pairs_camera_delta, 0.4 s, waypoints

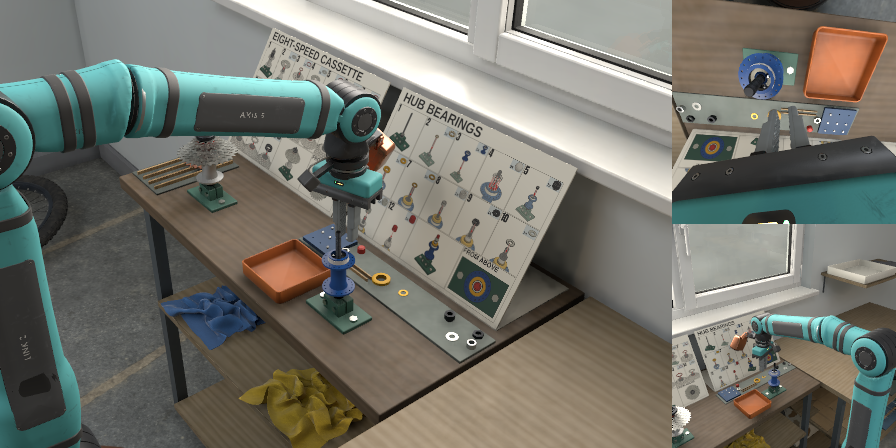R 18 13 1347, 0 84 54, -83 -30 47, 14. Camera 873, 0 -84 -54

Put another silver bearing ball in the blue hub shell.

position x=+6 y=-19 z=+69 rotation rx=-0.1 ry=+38.1 rz=+24.0
